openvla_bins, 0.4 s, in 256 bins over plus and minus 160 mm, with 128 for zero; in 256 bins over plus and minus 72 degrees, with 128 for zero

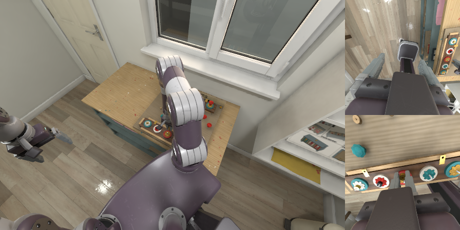R -18 86 886, 0 54 84, 87 41 -26, 17. L -451 131 497, 0 54 84, 73 -57 37, 94. Base. Head -43 57. Camera 884, 0 -54 -84

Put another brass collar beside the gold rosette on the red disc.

117 146 120 128 128 128 27 128 128 128 128 128 128 255 128 128 128 128 128
